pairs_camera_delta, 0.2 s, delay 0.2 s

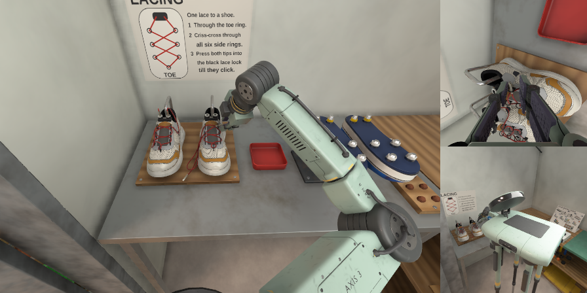R 23 -79 644, -22 22 95, 20 96 -18, 22. Base. Head -17 41. Camera 522, 0 -75 -66

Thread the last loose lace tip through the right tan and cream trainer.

position x=+0 y=-1 z=+0 rotation rx=-0.7 ry=+0.4 rz=+4.1 | base forward=+0 left=+0 turn_left=+0.0
